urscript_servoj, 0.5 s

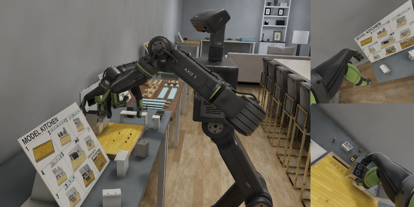R joints 90 18 -93 84 56 -69 66, 592 -12 132, 0 1 -100, 99 12 0, 45, tips 15 15 124, 24 75 125, 6 75 125, -10 43 56, -22 42 50. L joints 95 109 -58 116 93 -89 18, 301 499 316, -1 0 -100, -98 -17 1, 73, tips 15 -3 125, 24 -91 126, 7 -91 125, -10 -40 66, -21 -39 60. Torso joints 456. Base. Camera 90 1333 598, 13 -95 -28, -99 -15 4
servoj([1.5657, 0.3216, -1.6236, 1.4627, 0.9859, -1.1976, 1.1526]) # right
rq_move(137) # right
set_thumb([0.015, 0.015, 0.124]) # right
set_index([0.024, 0.075, 0.125]) # right
set_middle([0.006, 0.075, 0.125]) # right
set_ring([-0.010, 0.043, 0.056]) # right
set_little([-0.022, 0.042, 0.050]) # right
servoj([1.6619, 1.8971, -1.0173, 2.0315, 1.6281, -1.5479, 0.3188]) # left
rq_move(60) # left
set_thumb([0.015, -0.003, 0.125]) # left
set_index([0.024, -0.091, 0.126]) # left
set_middle([0.007, -0.091, 0.125]) # left
set_ring([-0.010, -0.040, 0.066]) # left
set_little([-0.021, -0.039, 0.060]) # left
set_torso([0.456])
set_base([0.000, 0.000, 0.0000])

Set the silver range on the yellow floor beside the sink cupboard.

servoj([1.4989, 0.2568, -1.6537, 1.4037, 0.8914, -1.2277, 1.3006]) # right
rq_move(176) # right
set_thumb([0.018, 0.038, 0.120]) # right
set_index([0.023, 0.064, 0.123]) # right
set_middle([0.005, 0.063, 0.122]) # right
set_ring([-0.010, 0.044, 0.055]) # right
set_little([-0.021, 0.042, 0.050]) # right
servoj([1.6628, 1.8971, -1.0157, 2.0330, 1.6292, -1.5497, 0.3200]) # left
rq_move(61) # left
set_middle([0.006, -0.091, 0.125]) # left
